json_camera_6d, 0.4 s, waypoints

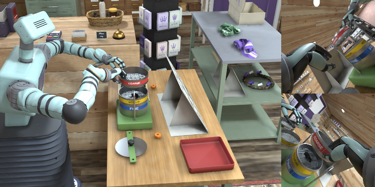R -92 -57 1707, 37 58 73, 64 -72 25, 0, tips 13 34 104, 18 46 104, 4 46 105. L -107 -128 1962, 60 78 -20, -41 51 76, 22, tips 13 -22 104, 18 -57 105, 3 -56 105. Base. Camera 1847, -1 -86 -51
{"right": {"position": [-0.092, -0.057, 1.707], "rotation": [-0.673, -0.371, 0.640, 0.640, -0.725, 0.253], "gripper": 0.000, "thumb": [0.013, 0.034, 0.104], "index": [0.018, 0.046, 0.104], "middle": [0.004, 0.046, 0.105]}, "left": {"position": [-0.107, -0.128, 1.962], "rotation": [-0.691, 0.367, -0.623, -0.411, 0.510, 0.756], "gripper": 0.022, "thumb": [0.013, -0.022, 0.104], "index": [0.018, -0.057, 0.105], "middle": [0.003, -0.056, 0.105]}, "base": [0.000, 0.000, 0.000]}

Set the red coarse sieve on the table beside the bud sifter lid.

{"right": {"position": [-0.048, 0.008, 1.574], "rotation": [-0.673, -0.373, 0.639, 0.641, -0.725, 0.252], "gripper": 0.000, "thumb": [0.015, 0.049, 0.098], "index": [0.017, 0.039, 0.102], "middle": [0.003, 0.040, 0.102]}, "left": {"position": [-0.107, -0.127, 1.961], "rotation": [-0.691, 0.367, -0.623, -0.411, 0.509, 0.756], "gripper": 0.022, "thumb": [0.013, -0.022, 0.104], "index": [0.018, -0.056, 0.105], "middle": [0.003, -0.057, 0.105]}, "base": [0.000, 0.000, 0.000]}
